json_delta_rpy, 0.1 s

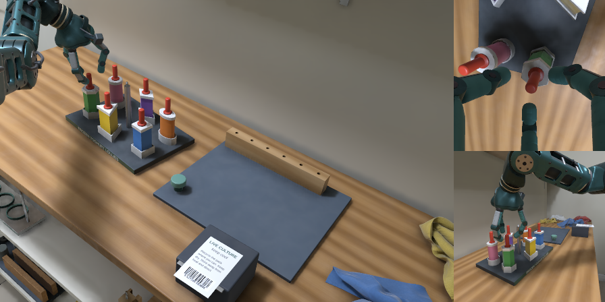R 567 375 154, 20 -9 -98, -87 44 -22, 48, tips 0 -32 152, 28 16 152, -28 16 152. Base. Camera -79 -485 711, 68 41 -61, 58 -81 10

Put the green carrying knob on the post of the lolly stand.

{"arm": {"position": {"x": -2.9, "y": -10.2, "z": 10.7}, "rotation": {"roll": 0.6, "pitch": 1.1, "yaw": 1.0}}}
